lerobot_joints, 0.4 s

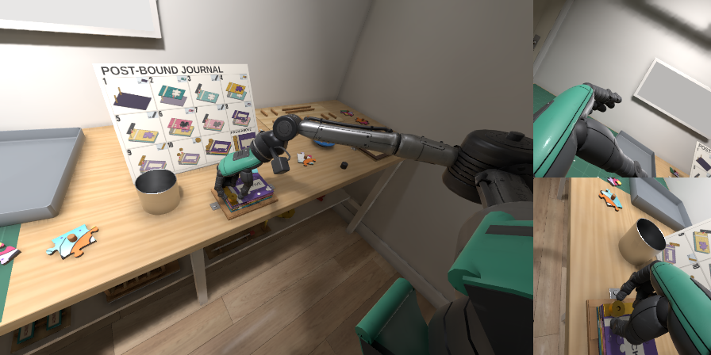R joints 106 78 -100 112 104 -49 -28, 498 -248 54, -2 0 -100, 57 82 -1, 14, tips 12 27 124, 18 67 125, 6 45 69, -10 42 62, -21 40 56. L joints -10 12 70 140 104 -57 26, 364 393 286, 69 -71 -14, -69 -60 -41, 96, tips 15 12 123, 21 -106 124, 4 -106 125, -13 -107 122, -28 -104 102. Torso joints 153. Base. Head -37 29. Camera 181 -54 440, 56 -52 -64, -58 -80 15
{"right_j1.pos": 105.7, "right_j2.pos": 78.0, "right_j3.pos": -100.0, "right_j4.pos": 112.1, "right_j5.pos": 104.3, "right_j6.pos": -48.8, "right_j7.pos": -28.2, "right_grip.pos": 14, "right_thumb_x.pos": 11.6, "right_thumb_y.pos": 27.3, "right_thumb_z.pos": 124.4, "right_index_x.pos": 18.2, "right_index_y.pos": 67.0, "right_index_z.pos": 125.1, "right_middle_x.pos": 6.4, "right_middle_y.pos": 45.1, "right_middle_z.pos": 69.0, "right_ring_x.pos": -10.0, "right_ring_y.pos": 41.5, "right_ring_z.pos": 61.9, "right_little_x.pos": -21.3, "right_little_y.pos": 40.2, "right_little_z.pos": 55.5, "left_j1.pos": -10.0, "left_j2.pos": 12.0, "left_j3.pos": 70.0, "left_j4.pos": 140.3, "left_j5.pos": 103.9, "left_j6.pos": -56.6, "left_j7.pos": 25.8, "left_grip.pos": 100, "left_thumb_x.pos": 15.0, "left_thumb_y.pos": 12.0, "left_thumb_z.pos": 123.1, "left_index_x.pos": 21.1, "left_index_y.pos": -105.6, "left_index_z.pos": 124.2, "left_middle_x.pos": 4.0, "left_middle_y.pos": -106.2, "left_middle_z.pos": 125.3, "left_ring_x.pos": -12.6, "left_ring_y.pos": -106.9, "left_ring_z.pos": 121.5, "left_little_x.pos": -28.1, "left_little_y.pos": -104.4, "left_little_z.pos": 102.2, "t1.pos": 152.9, "forward.pos": 0.0, "left.pos": 0.0, "turn_left.pos": 0.0, "pan.pos": -36.7, "tilt.pos": 29.1}

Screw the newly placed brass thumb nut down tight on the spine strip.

{"right_j1.pos": 105.7, "right_j2.pos": 78.0, "right_j3.pos": -100.0, "right_j4.pos": 112.1, "right_j5.pos": 104.3, "right_j6.pos": -48.8, "right_j7.pos": -28.1, "right_grip.pos": 0, "right_thumb_x.pos": 5.8, "right_thumb_y.pos": 42.0, "right_thumb_z.pos": 123.5, "right_index_x.pos": 25.7, "right_index_y.pos": 53.6, "right_index_z.pos": 123.3, "right_middle_x.pos": 6.4, "right_middle_y.pos": 45.0, "right_middle_z.pos": 68.2, "right_ring_x.pos": -10.1, "right_ring_y.pos": 41.5, "right_ring_z.pos": 61.6, "right_little_x.pos": -21.3, "right_little_y.pos": 40.3, "right_little_z.pos": 55.1, "left_j1.pos": -10.0, "left_j2.pos": 12.0, "left_j3.pos": 70.0, "left_j4.pos": 140.4, "left_j5.pos": 103.9, "left_j6.pos": -56.6, "left_j7.pos": 25.8, "left_grip.pos": 100, "left_thumb_x.pos": 15.0, "left_thumb_y.pos": 11.9, "left_thumb_z.pos": 123.1, "left_index_x.pos": 21.1, "left_index_y.pos": -105.6, "left_index_z.pos": 124.2, "left_middle_x.pos": 4.0, "left_middle_y.pos": -106.2, "left_middle_z.pos": 125.3, "left_ring_x.pos": -12.6, "left_ring_y.pos": -106.9, "left_ring_z.pos": 121.5, "left_little_x.pos": -28.1, "left_little_y.pos": -104.4, "left_little_z.pos": 102.2, "t1.pos": 152.9, "forward.pos": 0.0, "left.pos": 0.1, "turn_left.pos": 0.0, "pan.pos": -36.6, "tilt.pos": 29.1}
